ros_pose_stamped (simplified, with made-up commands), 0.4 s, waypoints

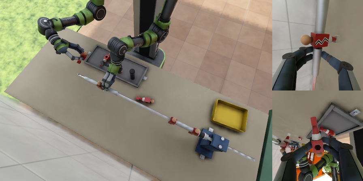R 532 -173 126, -20 73 -66, -87 -45 -22, 22, tips 0 -20 145, 12 18 146, -12 19 146. L 644 76 131, 88 0 -47, -47 0 -88, 17, tips 0 16 144, 12 -18 146, -12 -18 146. Base. Camera 838 361 889, -31 -16 -94, -45 89 -1
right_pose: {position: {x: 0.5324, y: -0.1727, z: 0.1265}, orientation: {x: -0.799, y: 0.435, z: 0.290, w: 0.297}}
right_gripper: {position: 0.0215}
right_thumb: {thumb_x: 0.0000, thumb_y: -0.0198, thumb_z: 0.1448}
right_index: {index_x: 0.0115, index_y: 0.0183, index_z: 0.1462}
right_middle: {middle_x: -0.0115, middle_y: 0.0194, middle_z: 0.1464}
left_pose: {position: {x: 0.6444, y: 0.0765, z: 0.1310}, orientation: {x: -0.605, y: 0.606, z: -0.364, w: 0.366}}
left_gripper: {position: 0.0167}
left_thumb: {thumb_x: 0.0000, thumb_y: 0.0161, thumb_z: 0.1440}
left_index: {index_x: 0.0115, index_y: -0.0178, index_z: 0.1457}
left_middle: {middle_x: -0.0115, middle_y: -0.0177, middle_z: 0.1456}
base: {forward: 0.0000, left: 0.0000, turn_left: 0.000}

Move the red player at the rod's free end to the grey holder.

right_pose: {position: {x: 0.4671, y: -0.1532, z: 0.0907}, orientation: {x: -0.928, y: 0.335, z: 0.115, w: 0.115}}
right_gripper: {position: 0.0069}
right_thumb: {thumb_x: 0.0000, thumb_y: -0.0033, thumb_z: 0.1385}
right_index: {index_x: 0.0115, index_y: 0.0056, index_z: 0.1414}
right_middle: {middle_x: -0.0115, middle_y: 0.0057, middle_z: 0.1416}
left_pose: {position: {x: 0.6444, y: 0.0766, z: 0.1309}, orientation: {x: -0.605, y: 0.606, z: -0.364, w: 0.366}}
left_gripper: {position: 0.0019}
left_thumb: {thumb_x: 0.0000, thumb_y: 0.0022, thumb_z: 0.1381}
left_index: {index_x: 0.0115, index_y: -0.0048, index_z: 0.1408}
left_middle: {middle_x: -0.0115, middle_y: -0.0047, middle_z: 0.1406}
